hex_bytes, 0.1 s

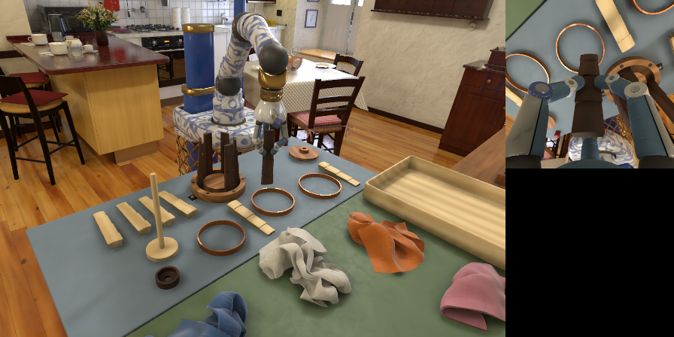R 60 404 843, 0 100 0, -93 0 36, 16, tips 0 -17 146, 14 8 146, -13 8 147. Base. Camera 598, 2 49 87, 100 -4 0

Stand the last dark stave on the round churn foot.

8D58AF7DB80A7FD8E5FE1800800800800800800800800800800800800
